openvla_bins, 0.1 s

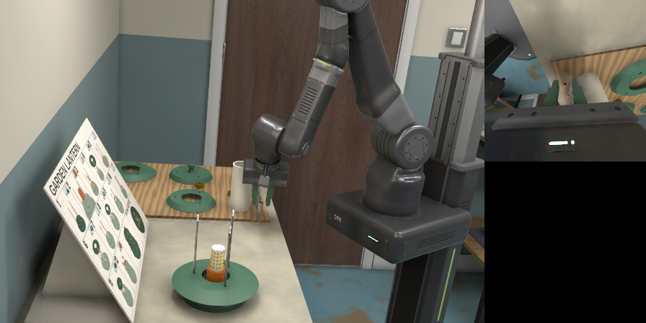R 50 101 1536, -8 76 65, -100 -8 -3, 25. Base. Camera 1478, 9 -94 -34

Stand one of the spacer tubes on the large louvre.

128 132 129 128 128 128 57 128 128 128
